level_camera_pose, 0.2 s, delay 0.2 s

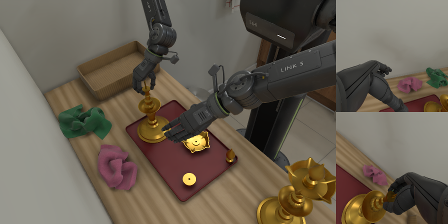R -126 610 656, 0 100 1, -85 1 -53, 26, tips 13 19 105, 18 57 106, 3 58 106, -10 52 102, -23 53 92. L -11 518 427, -42 77 48, 75 0 66, 81, tips 13 10 103, 18 -89 104, 3 -89 105, -11 -90 102, -24 -88 86. Base. Camera 1696, -6 75 66, 100 8 0
R469652414500600501415501447026t500500500i500500500m500500500r500500500l500500500 L497629357458577548575500566081t500500500i500500500m500500500r500500500l500500500 B500500500

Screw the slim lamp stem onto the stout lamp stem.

R469652415500600500487500401037t500495500i500507500m500507499r500511500l500513500
